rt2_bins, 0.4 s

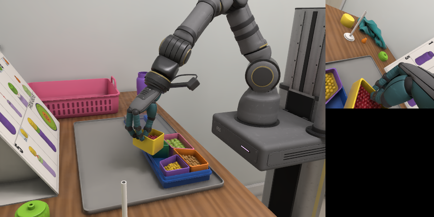R 504 154 97, 1 0 -100, 94 35 1, 0, tips 13 32 104, 17 43 105, 3 45 105. Base. Camera 658 731 368, -31 -89 -32, -94 33 2

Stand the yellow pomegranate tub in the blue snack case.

0 115 127 124 129 128 81 255 128 128 128 128 128 128 128 128 128 128 128 128
